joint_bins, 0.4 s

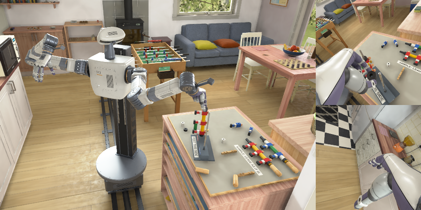R joints 116 73 -63 133 -81 104 -119, 360 -270 355, 0 0 -100, 100 0 0, 96, tips 15 -12 123, 21 106 124, 4 106 125, -13 107 122, -28 104 102. L joints 90 19 55 67 -117 -103 88, 333 704 326, -3 36 -93, 100 1 -3, 12, tips 15 -25 125, 16 -60 125, 6 -44 66, -10 -42 58, -21 -41 53. Torso joints 644. Base. Camera 1413 811 932, -82 -28 -49, -33 94 2

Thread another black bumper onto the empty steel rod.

128 128 128 128 128 128 128 255 128 128 128 128 128 128 128 128 128 128 128 128 128 128 128 132 137 130 116 131 127 131 0 128 128 128 128 128 128 128 128 129 128 128 128 128 129 129 128 128 128 128
